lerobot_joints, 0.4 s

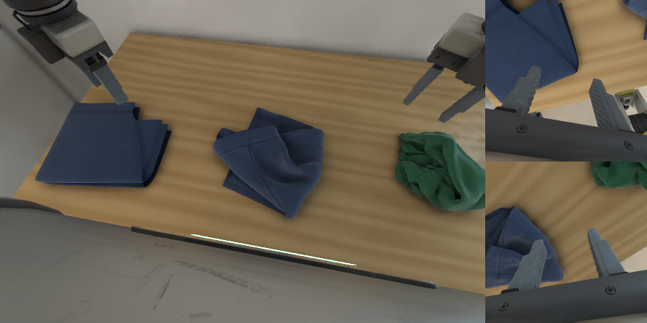R joints 106 61 -102 111 -82 89 -101, 409 -264 232, 0 1 -100, -49 -87 -1, 51. L joints 92 74 -82 125 96 -98 21, 345 296 242, 0 0 -100, -49 -87 0, 60. Torso joints 448. Base. Head 10 62. Camera 103 11 502, 46 8 -88, 17 -99 0
{"right_j1.pos": 105.6, "right_j2.pos": 60.7, "right_j3.pos": -101.6, "right_j4.pos": 111.2, "right_j5.pos": -82.0, "right_j6.pos": 88.9, "right_j7.pos": -100.7, "right_grip.pos": 46, "left_j1.pos": 92.0, "left_j2.pos": 74.5, "left_j3.pos": -81.8, "left_j4.pos": 124.8, "left_j5.pos": 96.1, "left_j6.pos": -97.9, "left_j7.pos": 21.4, "left_grip.pos": 54, "t1.pos": 448.3, "forward.pos": 0.0, "left.pos": 0.0, "turn_left.pos": 0.0, "pan.pos": 9.9, "tilt.pos": 62.1}

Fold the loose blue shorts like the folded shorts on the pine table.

{"right_j1.pos": 105.7, "right_j2.pos": 60.7, "right_j3.pos": -101.6, "right_j4.pos": 111.2, "right_j5.pos": -82.0, "right_j6.pos": 88.9, "right_j7.pos": -100.7, "right_grip.pos": 46, "left_j1.pos": 89.5, "left_j2.pos": 66.1, "left_j3.pos": -82.6, "left_j4.pos": 121.1, "left_j5.pos": 93.4, "left_j6.pos": -96.0, "left_j7.pos": 9.8, "left_grip.pos": 54, "t1.pos": 448.3, "forward.pos": -0.1, "left.pos": 0.0, "turn_left.pos": 0.0, "pan.pos": 10.0, "tilt.pos": 62.0}
